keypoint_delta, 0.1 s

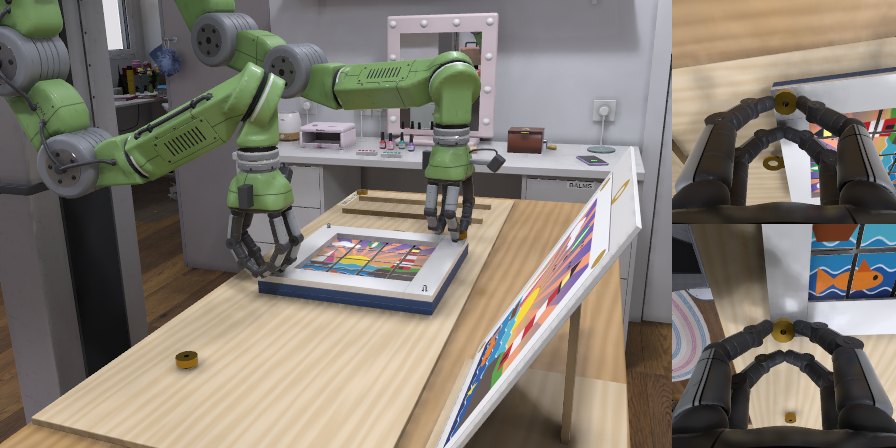R -116 343 931, 0 100 0, 93 0 -37, 19, tips 19 -18 147, 18 17 146, -18 6 143, -18 -6 143. L 186 344 1092, 0 100 0, -50 0 -87, 19, tips 19 19 147, 18 -16 146, -18 -5 142, -18 6 142. Base. Camera 400, -1 29 96, 100 3 0

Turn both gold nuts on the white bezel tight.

R500500499514500494485500505t500512495i498481493m500494497r500506497 L501500501506500515494500487t499481492i501525489m500513493r500487494 B500500500
